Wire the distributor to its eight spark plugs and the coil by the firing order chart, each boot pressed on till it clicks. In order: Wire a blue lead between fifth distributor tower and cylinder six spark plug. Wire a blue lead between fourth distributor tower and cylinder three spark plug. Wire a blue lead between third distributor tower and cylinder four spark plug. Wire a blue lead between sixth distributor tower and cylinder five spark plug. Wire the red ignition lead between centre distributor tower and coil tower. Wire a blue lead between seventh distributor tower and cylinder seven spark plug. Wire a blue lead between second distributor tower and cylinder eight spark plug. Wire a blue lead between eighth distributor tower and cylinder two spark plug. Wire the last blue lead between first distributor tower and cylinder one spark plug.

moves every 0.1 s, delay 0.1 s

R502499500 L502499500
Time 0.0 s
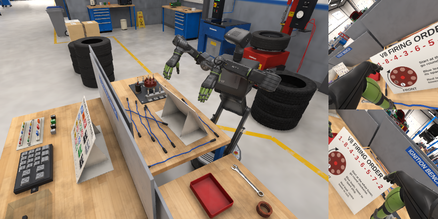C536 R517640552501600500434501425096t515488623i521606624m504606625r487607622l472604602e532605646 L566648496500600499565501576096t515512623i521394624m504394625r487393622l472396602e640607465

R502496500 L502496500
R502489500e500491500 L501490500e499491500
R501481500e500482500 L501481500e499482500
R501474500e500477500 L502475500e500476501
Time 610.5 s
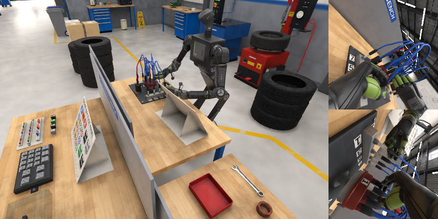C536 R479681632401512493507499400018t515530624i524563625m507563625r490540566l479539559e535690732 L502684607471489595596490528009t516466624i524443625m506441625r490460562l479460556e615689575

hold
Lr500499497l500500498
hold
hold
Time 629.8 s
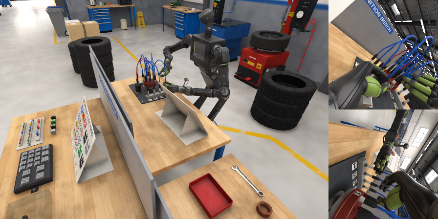C536 R491679633425542449558503418018t515530624i524563625m507563625r490540566l479539559e511660751 L504687612445504583583509554004t524457622i525439627m508439627r490457556l478458551e624688573

R507497504 L501505499t500498500i500502500m500502500
R510496506 L500503499t500502500i500498500m500498500
R512495508 L499500499t500503499i499496499m500496499
R512493510500498500500 L499497499t497509500i499492499m500492499r500501502l500501501
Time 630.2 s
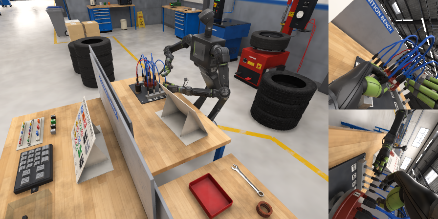C536 R494678635425542449558503418026t515527624i524567625m507567625r490540566l479539559e512660753 L503687611445505584584508554008t526460623i526437627m508437628r490457556l478458551e624686571

R510492511500496500500 L500495497t492512501i499493499m499494499r500502503l501502503
R508490512500494500500 L504496493t491512501i499497499m499498499r500502507l501503504
R507489513501492500500 L508496488t494506501i499501499m499501499r500500504l501501505
R506488513501490501500 L514493481501500498500t497502501i499502500r500500503
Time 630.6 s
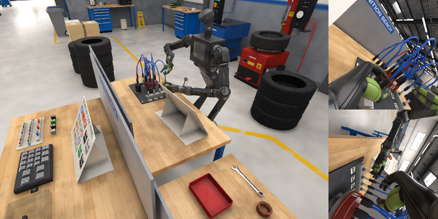C536 R498674640429542444563503422026t515526624i524567625m507567625r490540566l479539559e512654758 L504686609445506584584507554027t517473624i524431625m507431626r490459561l479461555e624685569

R505488513500490501500 L518489474502500497500r500500502l500500503
R504488513500491500500 L522482469503498497500r500500502
R504489512500492500500 L525475469503496497500r500500502l500500502
R503491509500494500500 L527469471502495497500
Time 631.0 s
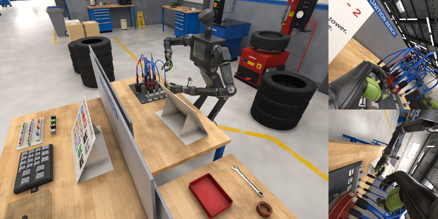C536 R500669645437542435573504432026t515526624i524567625m507567625r490540566l479539559e512639766 L512681598444506583583501556027t516474625i524432626m507432625r490459564l478461559e632678562

R501494505500496500500 L526467475502494497500r500501501
R501497502 L519473483502495498500r500501501
L512482489501497499500t499500500
L506491495
